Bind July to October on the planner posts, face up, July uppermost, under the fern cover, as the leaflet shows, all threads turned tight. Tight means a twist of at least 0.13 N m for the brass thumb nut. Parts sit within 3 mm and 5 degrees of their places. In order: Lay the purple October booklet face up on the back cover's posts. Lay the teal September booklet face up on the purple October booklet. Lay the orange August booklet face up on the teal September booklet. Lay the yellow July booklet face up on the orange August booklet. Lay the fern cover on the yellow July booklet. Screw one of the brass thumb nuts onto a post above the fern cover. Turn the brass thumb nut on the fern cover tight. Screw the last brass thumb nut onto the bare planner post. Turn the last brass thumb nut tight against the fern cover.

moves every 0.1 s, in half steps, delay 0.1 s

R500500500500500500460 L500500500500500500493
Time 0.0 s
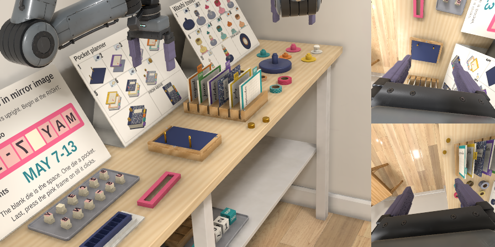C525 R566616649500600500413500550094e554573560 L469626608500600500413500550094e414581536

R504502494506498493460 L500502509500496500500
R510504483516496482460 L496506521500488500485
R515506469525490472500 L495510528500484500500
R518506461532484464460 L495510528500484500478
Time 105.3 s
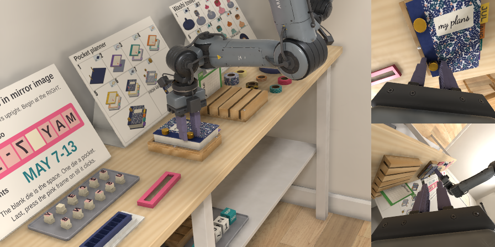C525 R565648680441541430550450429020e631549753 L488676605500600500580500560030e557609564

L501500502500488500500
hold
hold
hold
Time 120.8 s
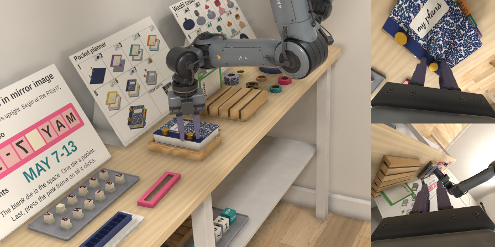C525 R565648680441541430550450429020e631549753 L488677605500600501598500518030e557609566

L497500499500410500500e500498496
L500500500500436500500
L502500499500466500500
hold
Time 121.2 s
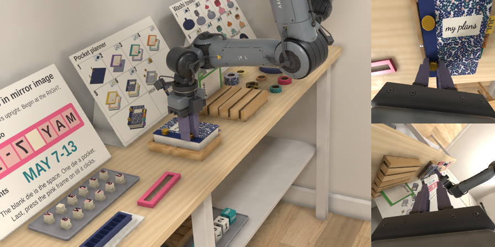C525 R565648680441541430550450429020e631549753 L488677605500600500571500570020e557609566

L500500500500498500500
hold
hold
hold
L500500500500530500500
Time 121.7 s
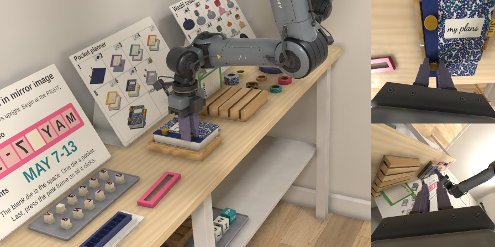C525 R565648680441541430550450429020e631549753 L488677605500600500569500572020e557609566

L500500500500562500500
L500500500500586500500
L500500500500602500500
L500500500500612500500
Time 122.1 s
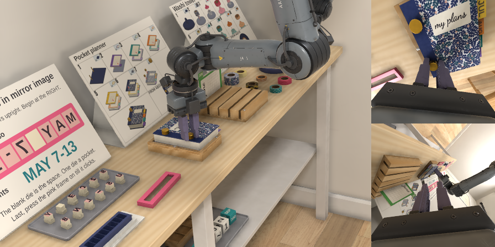C525 R565648680441541430550450429020e631549753 L488677605500600500592500539020e558609562

L500500500500614500500
L500500500500614500500
L500500500501614502500
L500500500501612502500
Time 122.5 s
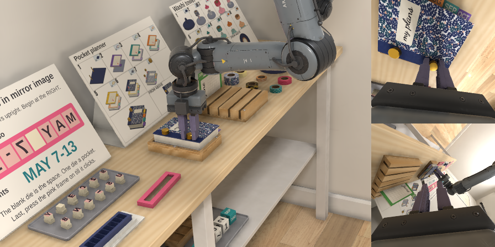C525 R565648680441541430550450429020e631549753 L488677605500600500590500456020e560607557

L500500500501612502500
L500500500501612502500
L500500500501612502500
L500500500500612500500
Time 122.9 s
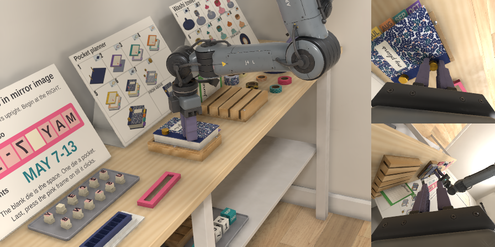C525 R565648680441541430550450429020e631549753 L488677605500600501525500403020e562606555

L500500500500612500500
L500500500501612502500
L498500501501612502500
L498500501500612500500
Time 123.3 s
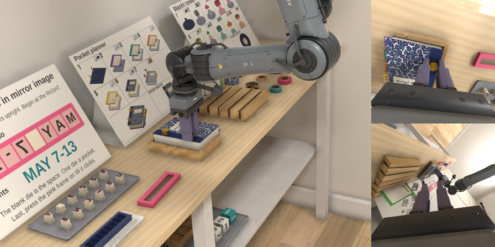C525 R565648680441541430550450429020e631549753 L488677605500600501443500418020e562606554

L498500501498612501500
L500500500500610500500
L499500498500612500500e475506502
L500500500501612502500
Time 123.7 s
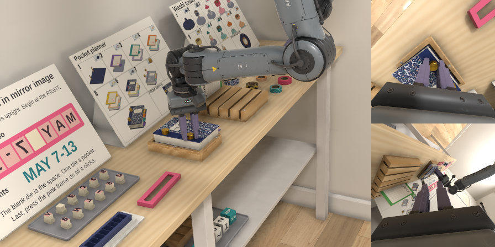C525 R565648680441541430550450429020e631549753 L488677605500600500401500489020e560607555

L497500499500612500500
L498500501500612500500
L498500501500610500500
L500498500501610502500e475504494
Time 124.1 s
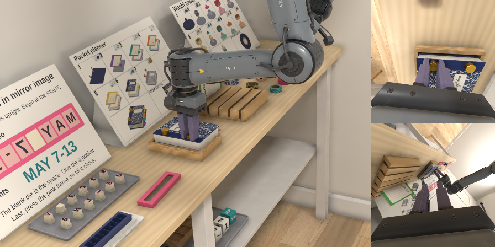C525 R565648680441541430550450429020e631549753 L488677605500600500428500569020e553609555

L500498500501610502500e491502495
L500500500500604500500e501500502
L500500500500594500500e503498503
L500500500500576500500e502500499
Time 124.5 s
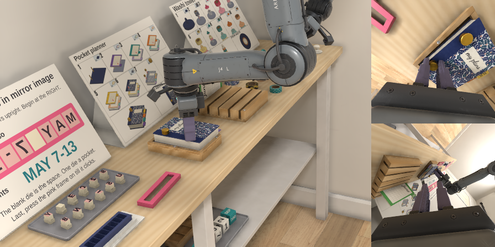C525 R565648680441541430550450429020e631549753 L488677605500600500500500600019e550609554

L500500500500562500500e501500497
L500500500500556500500e499500498
L500500500500550500500
L500500500500530500500
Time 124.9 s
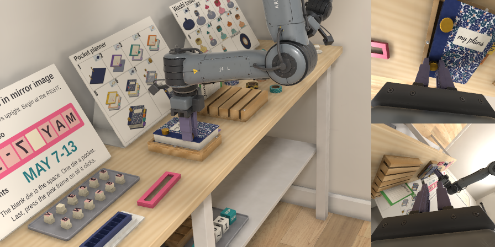C525 R565648680441541430550450429020e631549753 L488677605500600500549500587020e550609554

L500500500500510500500
hold
hold
L500500500500502500523
hold
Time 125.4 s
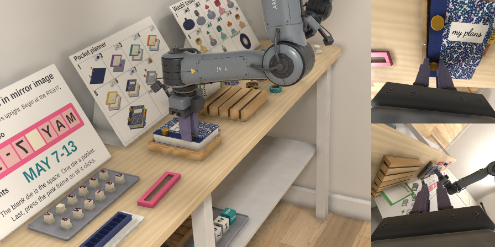C525 R565648680441541430550450429020e631549753 L488677605500600500560500580019e548609554

hold
hold
hold
hold
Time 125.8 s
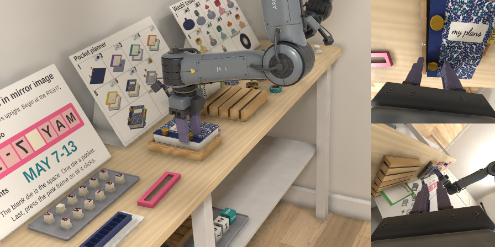C525 R565648680441541430550450429020e631549753 L488677605500600500560500580042e548609554

L498490501500486500500e529500520
L500474500500462500500e557498549
L505466502500438500500e563496557
L500462500500416500500e551492545
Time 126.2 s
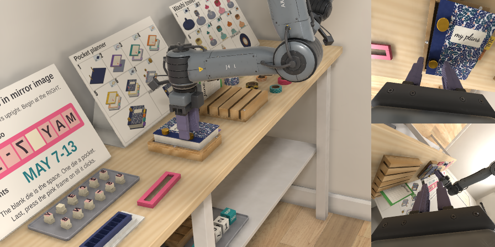C525 R565648680441541430550450429020e631549753 L488674605500600501544499590042e555609559

L497460499500406500500e541490532
L500460500500402500500e533490520
L502462499498406501500e526492515
L499462498498416501500e520494511
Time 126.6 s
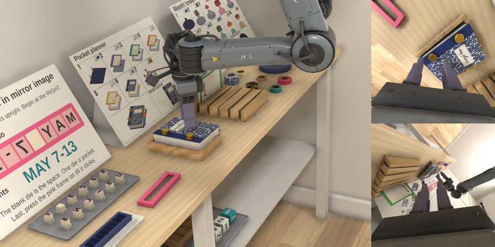C525 R565648680441541430550450429020e631549753 L488665605500600501474499597042e565607568

L498462501500432500500e516494512
L500462500500450500500e514494511
L502472499500472500500e508496503
L500486500500488500500e504500498
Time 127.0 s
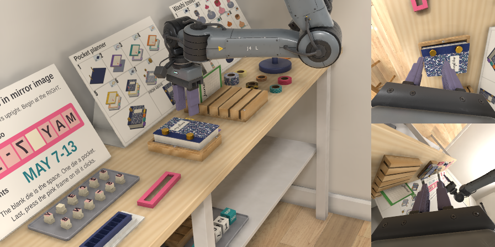C525 R565648680441541430550450429020e631549753 L488657605500600501433499574042e569605571

hold
hold
hold
hold
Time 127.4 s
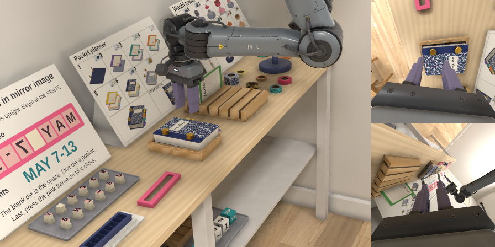C525 R565648680441541430550450429020e631549753 L488656605500600501431499572042e569605571

hold
hold
hold
hold
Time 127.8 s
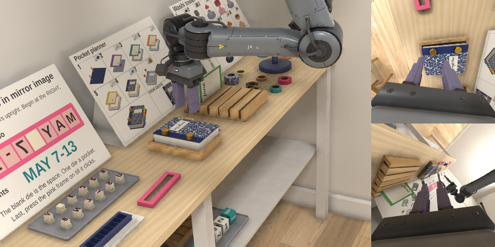C525 R565648680441541430550450429020e631549753 L488656605500600501431499573042e569605571

hold
hold
hold
hold
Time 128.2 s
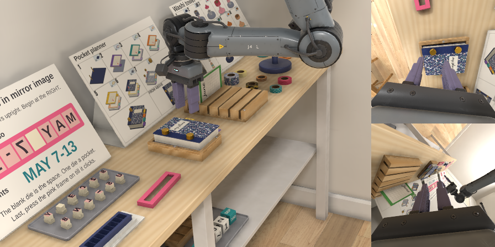C525 R565648680441541430550450429020e631549753 L488656605500600501431499573042e569605571

done
